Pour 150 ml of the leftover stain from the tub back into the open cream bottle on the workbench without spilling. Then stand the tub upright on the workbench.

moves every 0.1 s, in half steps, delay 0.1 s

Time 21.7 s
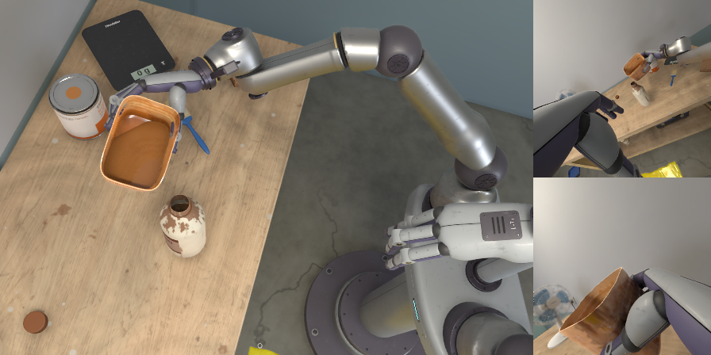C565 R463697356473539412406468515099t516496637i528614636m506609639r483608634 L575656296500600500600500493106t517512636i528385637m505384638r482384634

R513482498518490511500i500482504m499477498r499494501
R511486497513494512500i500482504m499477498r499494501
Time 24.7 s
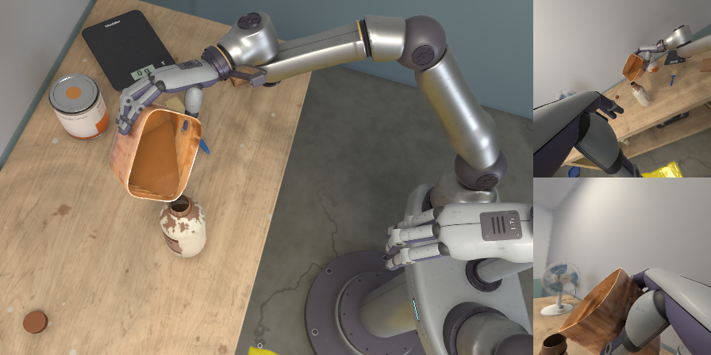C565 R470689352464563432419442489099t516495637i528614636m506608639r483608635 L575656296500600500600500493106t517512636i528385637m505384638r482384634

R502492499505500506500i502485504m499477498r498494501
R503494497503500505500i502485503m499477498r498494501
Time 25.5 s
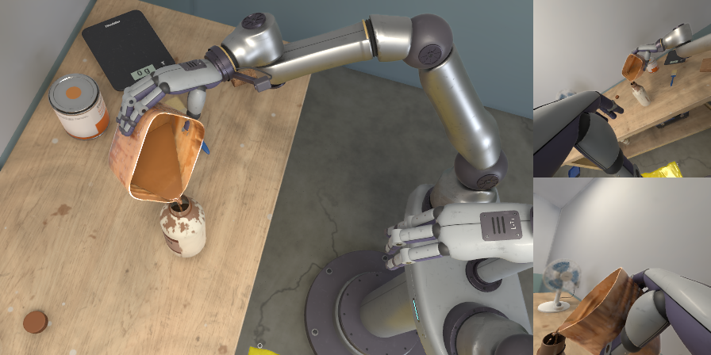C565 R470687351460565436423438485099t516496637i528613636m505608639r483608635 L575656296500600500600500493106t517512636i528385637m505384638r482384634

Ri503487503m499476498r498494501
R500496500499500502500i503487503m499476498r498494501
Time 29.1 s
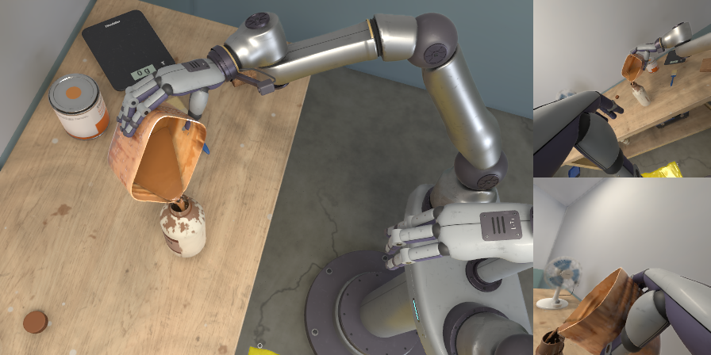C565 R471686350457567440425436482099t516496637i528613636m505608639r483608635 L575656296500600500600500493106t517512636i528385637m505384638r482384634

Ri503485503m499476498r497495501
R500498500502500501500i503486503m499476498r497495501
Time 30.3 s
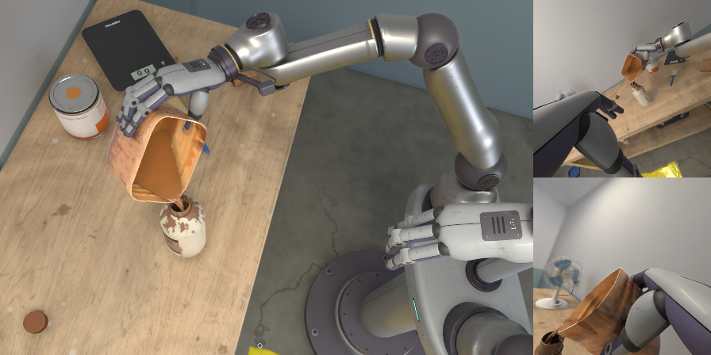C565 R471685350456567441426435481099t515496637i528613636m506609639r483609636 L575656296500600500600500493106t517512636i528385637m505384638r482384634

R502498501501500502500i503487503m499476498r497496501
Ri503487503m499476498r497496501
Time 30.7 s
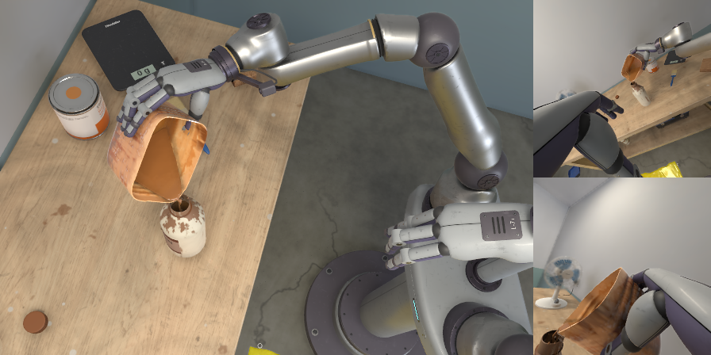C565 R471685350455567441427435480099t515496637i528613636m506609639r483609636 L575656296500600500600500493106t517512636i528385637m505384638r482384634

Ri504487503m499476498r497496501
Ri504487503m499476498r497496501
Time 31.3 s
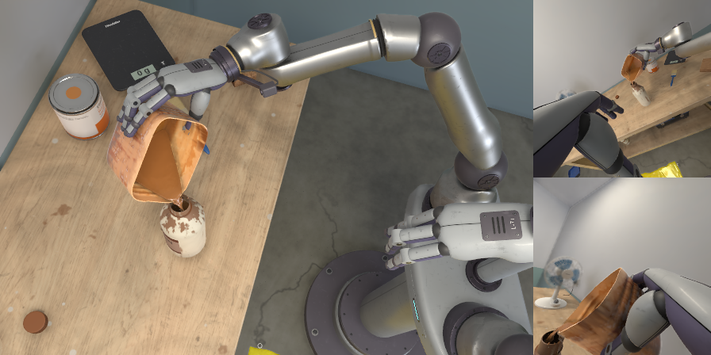C565 R471685350454567442428434480099t515496637i528615636m506608639r483609636 L575656296500600500600500493106t517512636i528385637m505384638r482384634

Ri504485503m499476498r497495501
R500498500502500501500t503536502i504485503m498476498r497495501
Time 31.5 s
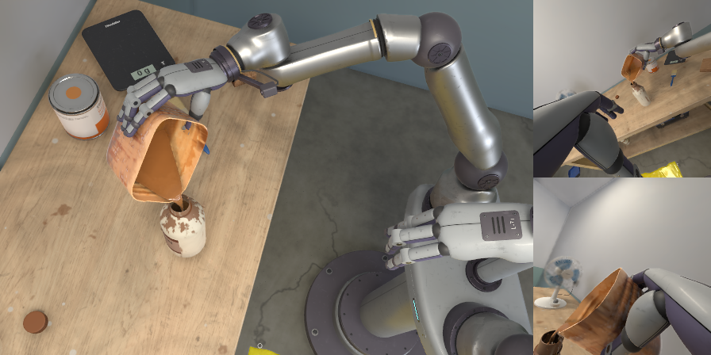C565 R471685350454567442428433479099t515496637i528614636m505608639r483609636 L575656296500600500600500493106t517512636i528385637m506384638r482384634

Ri504486503m498476498r497496501
R502498501i504487503m498476498r497496501
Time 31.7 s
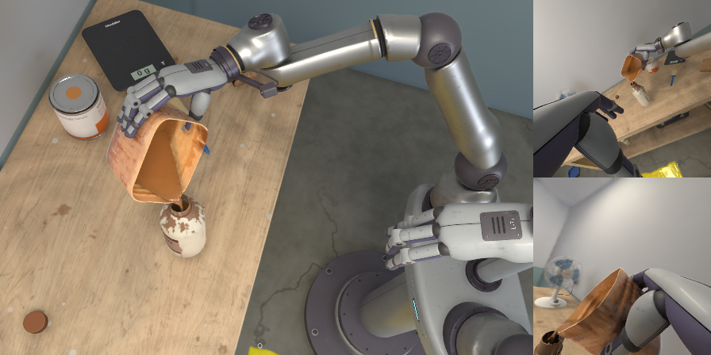C565 R471685349454568443428434479098t515496637i528613636m505609639r483609636 L575656296500600500600500493106t517512636i528385637m506384638r482384634

R502498501499502502500i504487503m498476498r497496501
R501498498i504487503m498476498r497496501
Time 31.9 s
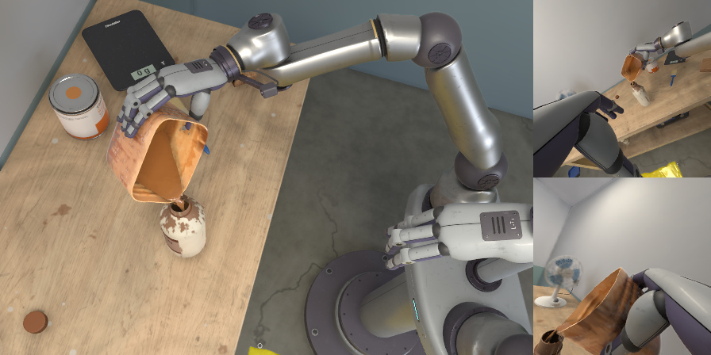C565 R472685350454568443428434479098t516496637i528613636m505609639r483609636 L575656296500600500600500493106t517512636i528385637m505384638r482384634

R501498498501500502500i504487503m498476498r497496501
Ri504487503m498476498r497496500
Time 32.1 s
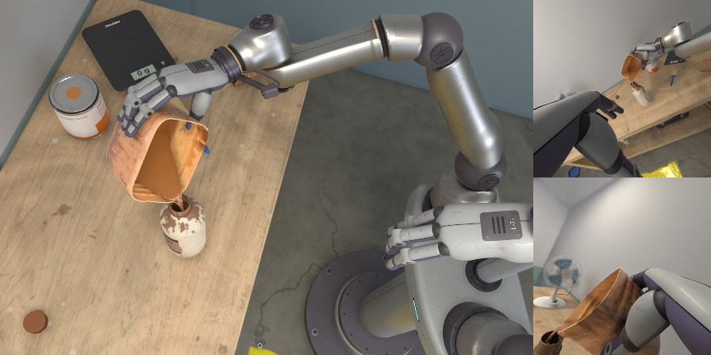C565 R472684349453568443429433479099t516496637i528613636m506609639r483609636 L575656296500600500600500493106t517512636i528385637m506384638r482384634

Ri504487503m498476498r497496500
Ri504486503m498476498r497496500
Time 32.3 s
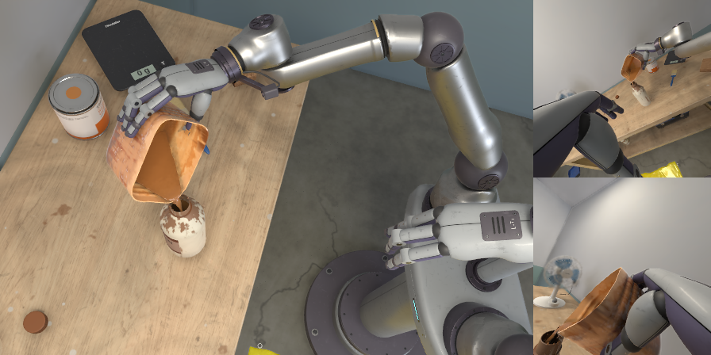C565 R472684349453568444429433479099t516496637i528613636m505609639r483609636 L575656296500600500600500493106t517512636i528385637m506384638r482384634

R501498498502500501500i504486503m498476498r497495501
Ri504486503m498476498r497495501
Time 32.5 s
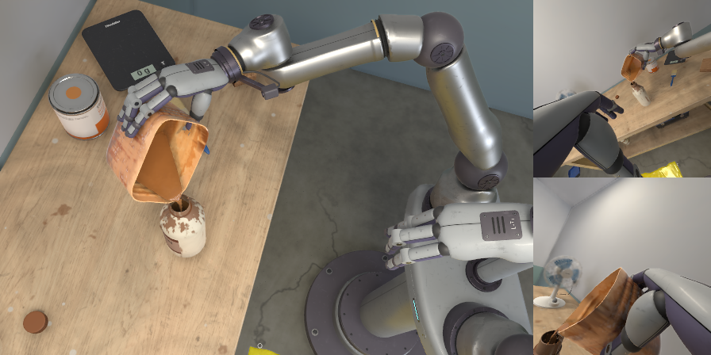C565 R472684349453568444429433479099t516496637i528613636m506609639r483609636 L575656296500600500600500493106t517512636i528385637m506384638r482384634

Rt502536502i504487503m498476498r497495501
R502498501499500502500i504487503m498476498r497496501
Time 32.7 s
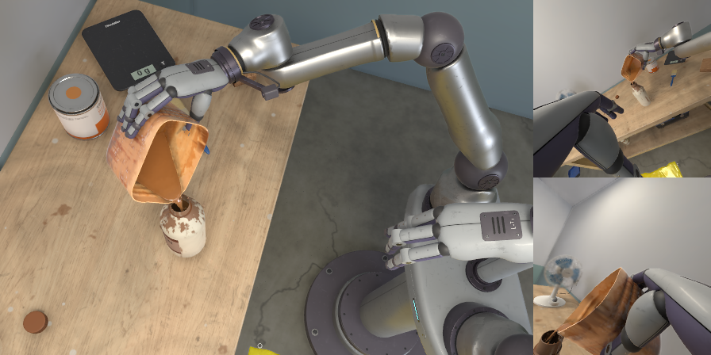C565 R472684349452568444429433478098t516496637i528613636m505609639r483609636 L575656296500600500600500493106t517512636i528385637m506384638r482384634

R502498501501500502500i504487503m498476498r497496501
R501498498i504487503m498476498r497496501
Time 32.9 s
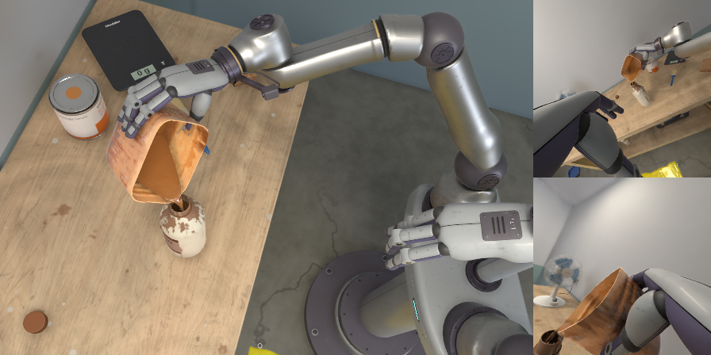C565 R472684349452568444430432478099t516496637i528613636m505609639r483609636 L575656296500600500600500493106t517512636i528385637m506384638r482384634

Ri504487503m498476498r497496501
R500498500498500499500i504487503m498476498r497496501
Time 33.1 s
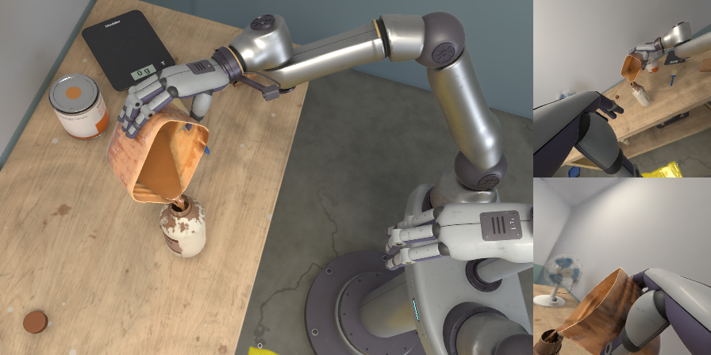C565 R472684349452568445430432478099t516496637i528613636m506609639r483609636 L575656296500600500600500493106t517512636i528385637m506384638r482384634

R499502504497500497500i504486504m498476498r497496501
R496506507492500493500i504486504m498476498r496496500
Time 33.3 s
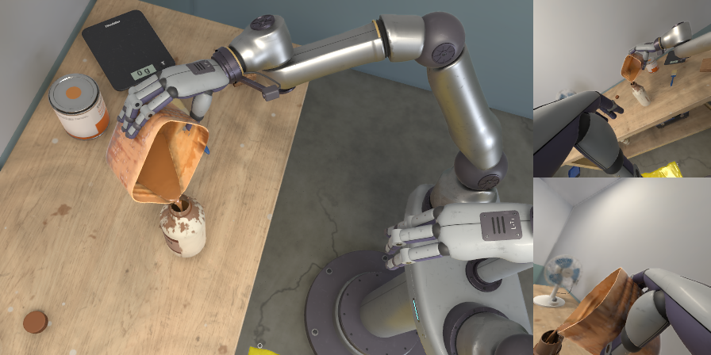C565 R472684349452568444430432478099t516496637i528613636m506609639r483609636 L575656296500600500600500493106t517512636i528385637m506384638r482384634

R493510508488500490500i504486504m498476498r496496500
R491514510485500487500i504485503m498476498r496497500
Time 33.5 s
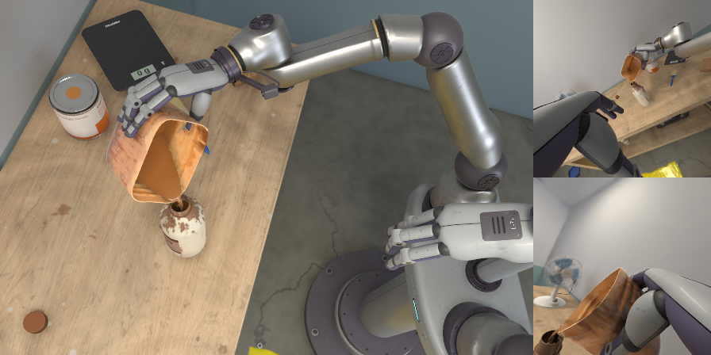C565 R471685350454567442428434480099t516496637i528614636m505608639r483609636 L575656296500600500600500493106t517512636i528385637m506384638r482384634

R490516512481500486500i504485503m498476498r497496501
R490518512480500484500i504485503m498476498r497495501
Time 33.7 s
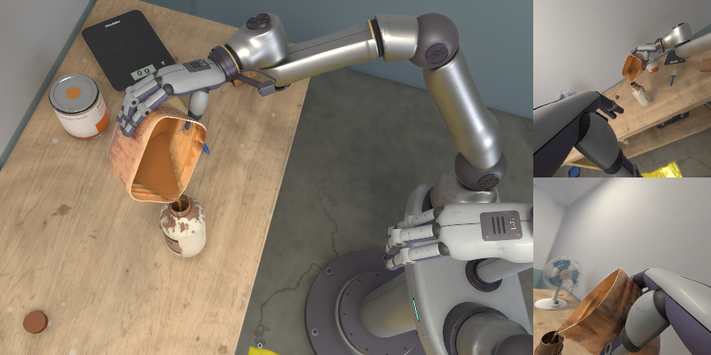C565 R471686350457567439425436483099t516496637i528614636m506608639r483609636 L575656296500600500600500493106t517512636i528385637m505384638r482384634

R491518510480500484500i504486503m498476498r497495501
R491516510480500484500i504486503m498476498r497496501
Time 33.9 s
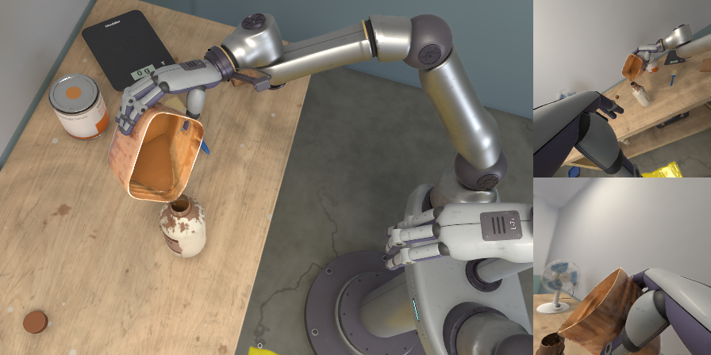C565 R470688351461564434421440488099t516496637i528613636m506609639r483609636 L575656296500600500600500493106t517512636i528385637m506384638r482384634

R493516508480500484500i504487503m498476498r497496501
R493514508484500485500i504487503m498476498r497496501
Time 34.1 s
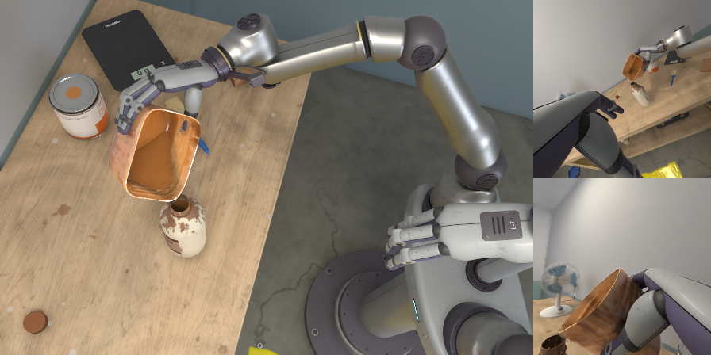C565 R469690352466560428417445493098t516496637i528613636m505609639r483609636 L575656296500600500600500493106t517512636i528385637m506384638r482384634

R494510507485500487500i504487503m498476498r496496501
R496508505488500490500i504486503m498476498r496496501
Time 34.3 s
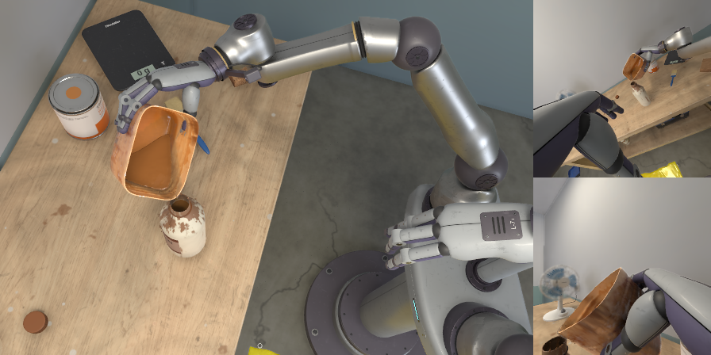C565 R469692353469558425414448496098t516496637i528613636m505609639r483609636 L575656296500600500600500493106t517512636i528385637m506384638r482384634

R498504506492500493500i504486503m498475498r496496500
Ri504486503m498475498r496496500
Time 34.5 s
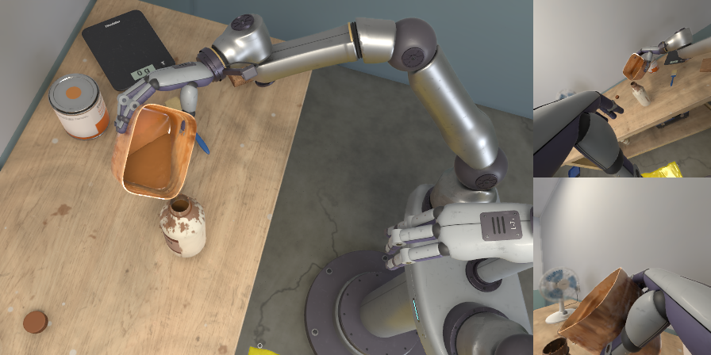C565 R468693354471556422412452499098t516496637i528613636m505609639r483609636 L575656296500600500600500493106t517512636i528385637m505384638r482384634

R498500499498500499500i504487503m498475498r496496500
Ri504487503m498475498r497495501
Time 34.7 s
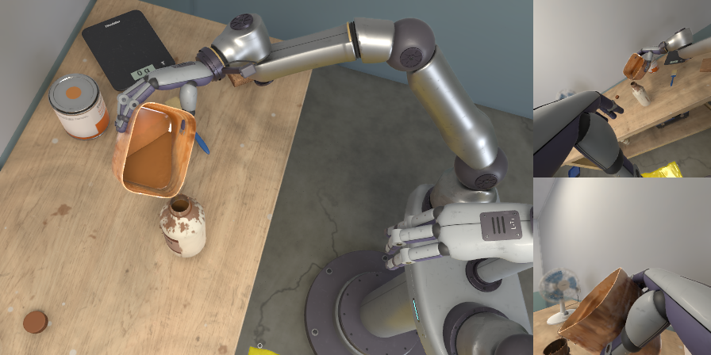C565 R468693354472555421412453499098t516496637i528613636m506609639r483609636 L575656296500600500600500493106t517512636i528385637m505384638r482384634

R500500500i504487503m498475498r497495501
Ri504486504m498475498r497495501
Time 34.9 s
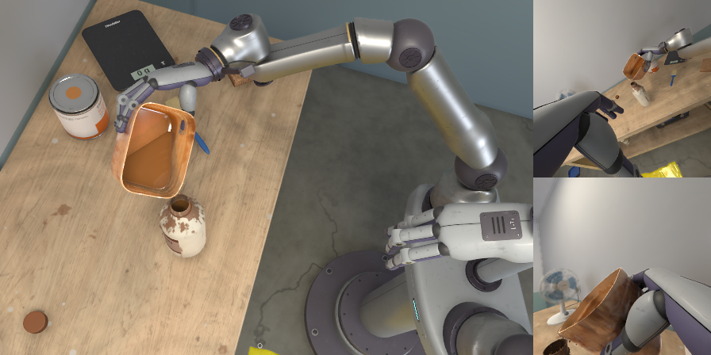C565 R468693354472555421412453499098t516496637i528613636m506609639r483609636 L575656296500600500600500493106t517512636i528385637m506384638r482384634

Ri504486504m498475498r497495501
R500498500498500499500i504486504m498476498r496496501
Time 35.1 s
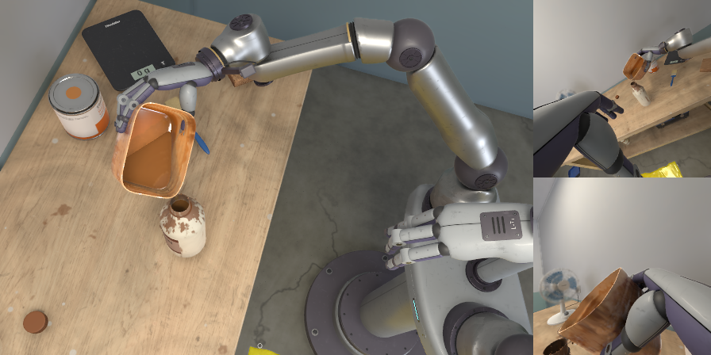C565 R468693354472555421412453499099t516496637i528614636m506609639r483609636 L575656296500600500600500493106t517512636i528385637m505384638r482384634

R498500501i504485503m498476498r496496501
R494502505493502496500i504485503m498476498r496496501
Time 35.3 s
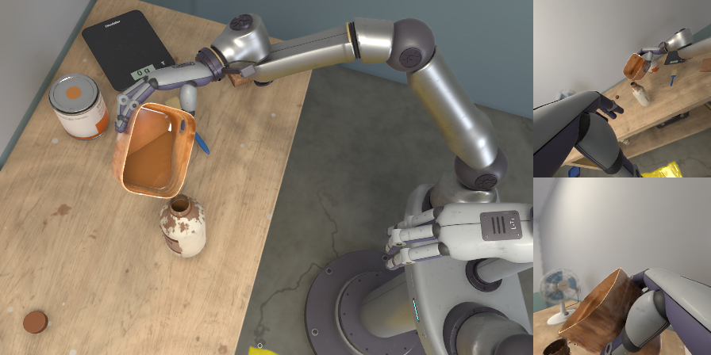C565 R468693354472554421412453499099t515496637i528614636m505608639r483609636 L575656296500600500600500493106t517512636i528385637m505384638r482384634

R490506505486502490500i504485503m498476498r496496501
R486510506481504488500i504486503m498476498r496496501
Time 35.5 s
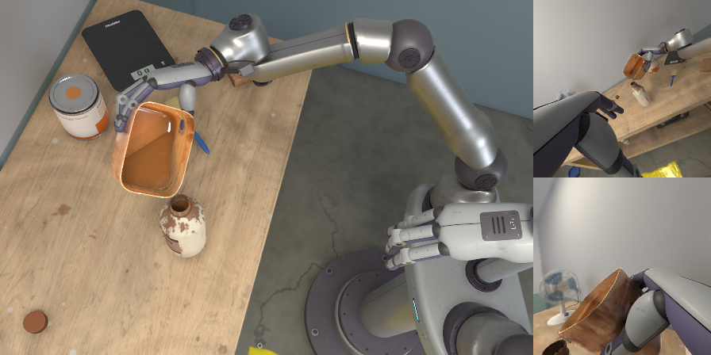C565 R467693354472552419411455502098t515496637i528613636m506609639r483609636 L575656296500600500600500493106t517512636i528385637m506384638r482384634

R483516508477508487500i504486503m498476498r496496500
R486520506476512489500i504486503m498476498r496496500
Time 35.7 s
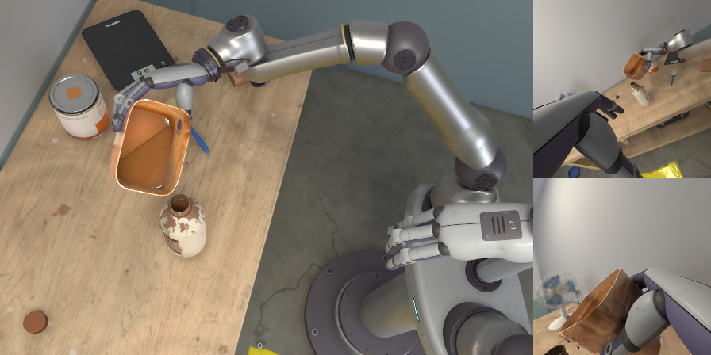C565 R466694355473548417409459505098t515496637i528613636m505609639r483609636 L575656296500600500600500493106t517512636i528385637m506384638r482384634

R484524506476514491500i504487503m498476498r496496500
R487526502476516491500i504487503m498475498r496495501
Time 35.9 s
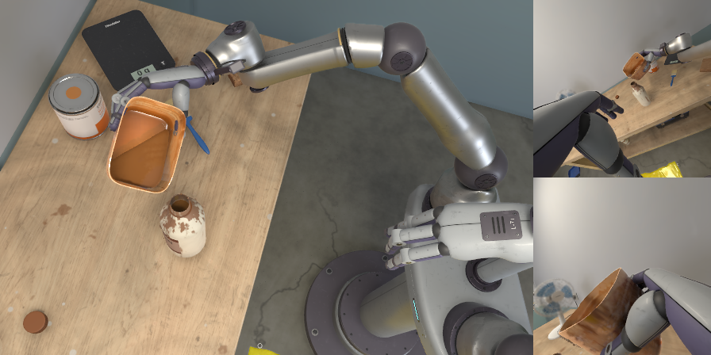C565 R464697355471540413408465515098t515496637i528613636m506609639r483609636 L575656296500600500600500493106t517512636i528385637m505384638r482384634

R487530502478518489500i504487503m498475498r496495501
R489532501479520492500i504486503m498475498r496495501
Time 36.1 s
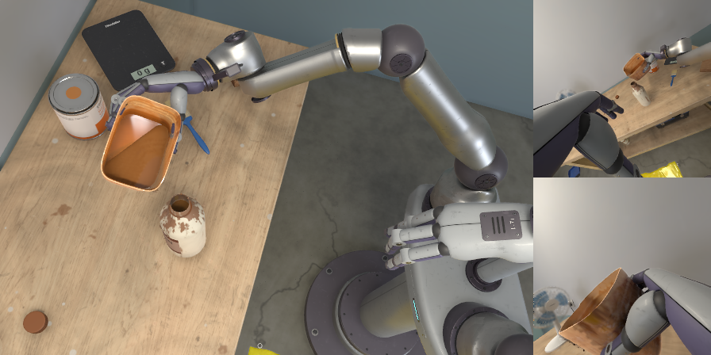C565 R462699356468535412407469521098t515496637i528613636m506609639r483609636 L575656296500600500600500493106t517512636i528385637m506384638r482384634

R487534501481520493500i504486504m498475498r496495501
R490534497483520493500i504486503m498475498r496495501
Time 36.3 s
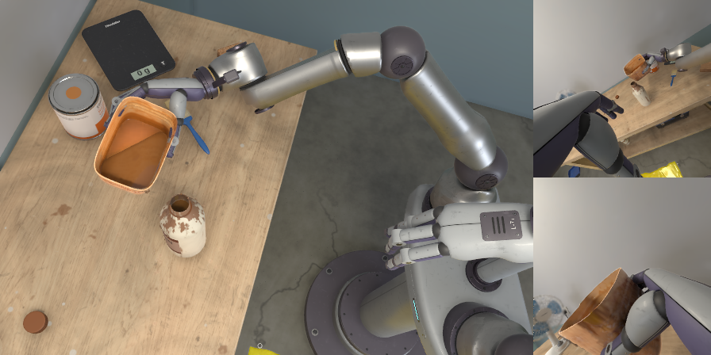C565 R461702356462529412408474530098t515496637i528613636m505609639r483609636 L575656296500600500600500493106t517512636i528385637m505384638r482384634

R490538497484520491500i504486503m498475498r496495501
R491540495484522491500i504486503m498476498r496496501
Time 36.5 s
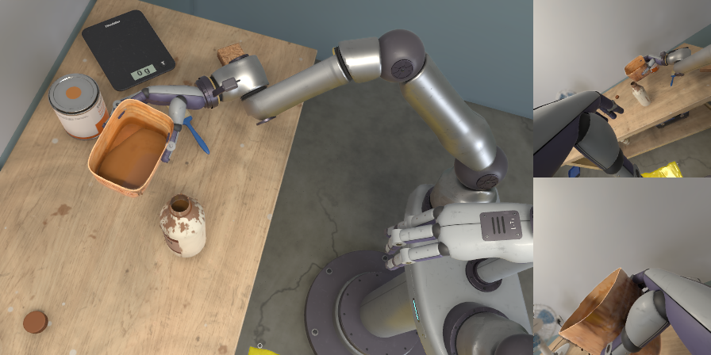C565 R459706356457524413410478539099t515496637i528614636m505609639r483609636 L575656296500600500600500493106t517512636i528385637m505384638r482384634

R490542497486522492500i504486503m498475498r496496501
R491544495486522492500i504486503m498475498r496495501
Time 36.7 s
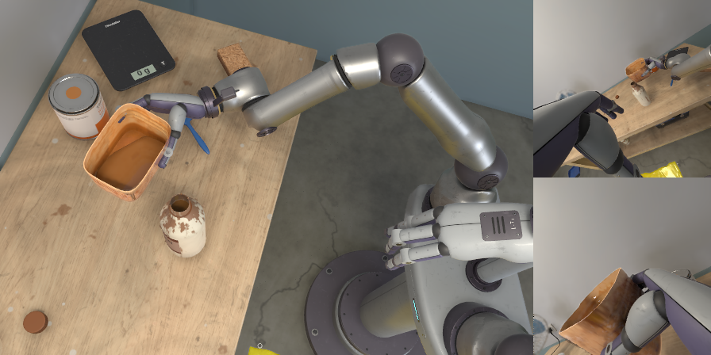C565 R458711355449519416414485549098t515496637i528613636m505609639r483609636 L575656296500600500600500493106t517512636i528385637m506384638r482384634

R491550495486522492500i504486504m498475498r496496501
R492556493488524492500t503536502i504486504m498475498r496496501
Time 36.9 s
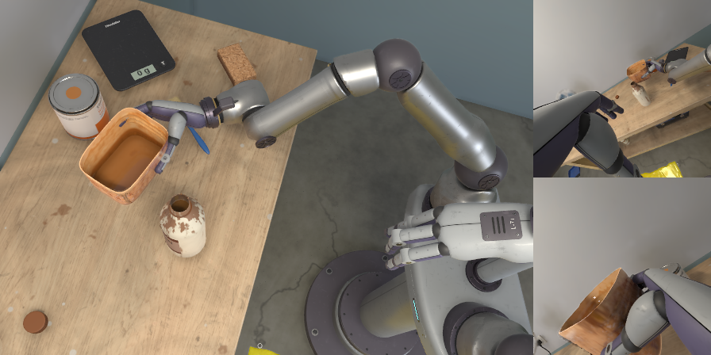C565 R457715355444517419417490555098t515496637i528613636m506609639r483609636 L575656296500600500600500493106t517512636i528385637m505384638r482384634

R492566493488524490500i504486504m498475498r496496501
R492570493492520493500i504485503m498476498r496496500
